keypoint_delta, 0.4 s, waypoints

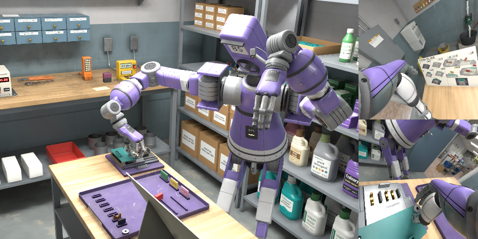R -165 760 1579, 0 100 -1, 94 0 -33, 31, tips 15 24 124, 24 69 125, 6 70 126, -10 41 66. L 248 380 1057, 0 100 0, 39 0 92, 96, tips 15 12 123, 21 -106 124, 4 -106 125, -13 -107 122. Base. Camera 834, 1 35 94, 100 -4 0

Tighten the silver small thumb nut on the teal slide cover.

R500500499512500466487500540t500505501i500494500m500493500r500500498 L499501500501499499501499499 B500501500
